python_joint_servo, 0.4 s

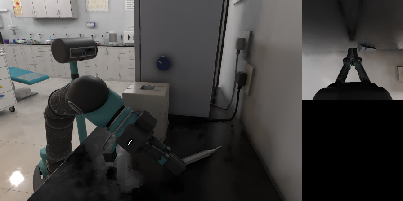R joints -2 27 42 34 69 139, 769 150 977, 59 54 -60, -68 73 0, 0. Torso joints 135. Camera 1008 -81 1242, -77 53 -35, 57 82 1
arm.servo_j([-0.041, 0.479, 0.737, 0.587, 1.203, 2.433])
arm.gripper.move(0.000)
torso.move(0.135)

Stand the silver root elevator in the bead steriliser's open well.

arm.servo_j([-0.017, 0.537, 0.576, 0.671, 1.332, 2.389])
arm.gripper.move(0.040)
